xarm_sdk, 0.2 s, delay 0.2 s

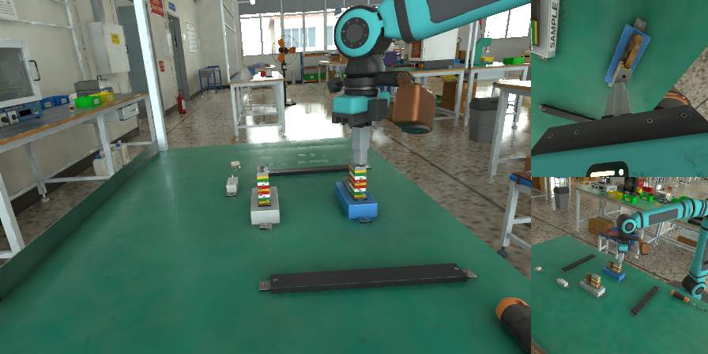R 658 -274 113, 1 0 -100, -67 -74 -1, 0. Base. Camera 714 396 314, 18 -93 -33, -98 -17 -6
arm.set_servo_cartesian([658.4, -273.9, 113.2, -179.7, -0.2, -42.0])
arm.set_gripper_position(0)
base.move(0.0, 0.0, 0.0)

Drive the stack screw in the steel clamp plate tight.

arm.set_servo_cartesian([658.7, -273.2, 105.0, -179.8, 0.2, -67.3])
